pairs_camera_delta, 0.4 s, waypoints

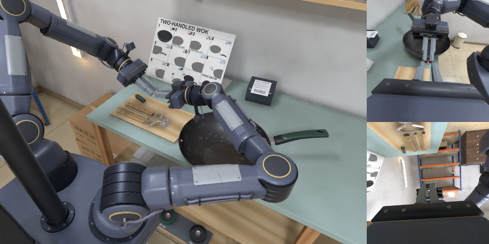R -86 -104 924, -82 -10 56, -51 58 -64, 8. L -113 -116 933, 75 67 0, -51 57 -64, 18. Base. Camera 746, 0 -74 -67

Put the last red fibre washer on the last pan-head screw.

R: position x=+1 y=+1 z=-1 rotation rx=+0.0 ry=+0.0 rz=-0.3 grip=-2 | L: position x=-32 y=-13 z=+13 rotation rx=+5.1 ry=+1.1 rz=+0.9 | base forward=+0 left=+0 turn_left=+0.0
